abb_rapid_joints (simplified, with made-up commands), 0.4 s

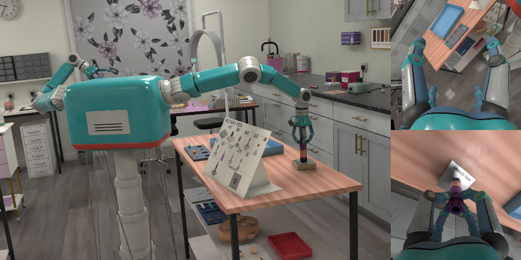R joints 51 106 -106 61 -40 56 117, 201 -797 126, 1 0 -100, 98 18 1, 20, tips 0 -17 122, 17 0 122, 0 17 122, -17 0 122. L joints 50 63 -5 113 -62 89 -101, 388 223 433, 9 -76 -64, -96 -23 14, 126, tips 0 73 123, 73 0 123, 0 -73 123, -73 0 123. Torso joints 532. Base. Camera -1762 -783 658, 95 24 -22, 22 -97 -9
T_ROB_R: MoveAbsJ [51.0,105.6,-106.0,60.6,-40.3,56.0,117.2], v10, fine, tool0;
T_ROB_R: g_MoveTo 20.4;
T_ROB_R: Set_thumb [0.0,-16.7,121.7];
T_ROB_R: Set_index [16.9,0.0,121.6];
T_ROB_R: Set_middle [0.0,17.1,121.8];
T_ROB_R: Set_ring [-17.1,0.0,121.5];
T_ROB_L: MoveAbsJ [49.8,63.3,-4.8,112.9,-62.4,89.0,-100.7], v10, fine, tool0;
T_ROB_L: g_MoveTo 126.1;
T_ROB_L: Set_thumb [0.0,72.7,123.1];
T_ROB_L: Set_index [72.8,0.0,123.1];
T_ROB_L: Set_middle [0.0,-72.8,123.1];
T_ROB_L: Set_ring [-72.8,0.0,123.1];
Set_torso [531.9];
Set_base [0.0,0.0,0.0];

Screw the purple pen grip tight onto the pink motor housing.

T_ROB_R: MoveAbsJ [50.9,105.1,-106.6,60.3,-39.8,55.4,161.1], v10, fine, tool0;
T_ROB_R: g_MoveTo 5.6;
T_ROB_R: Set_thumb [0.0,-1.1,112.2];
T_ROB_R: Set_index [-5.6,0.0,107.2];
T_ROB_R: Set_middle [0.0,-5.4,107.3];
T_ROB_R: Set_ring [4.4,0.0,107.5];
T_ROB_L: MoveAbsJ [50.1,63.2,-5.0,112.9,-62.5,88.9,-100.6], v10, fine, tool0;
Set_base [-0.1,0.0,0.0];
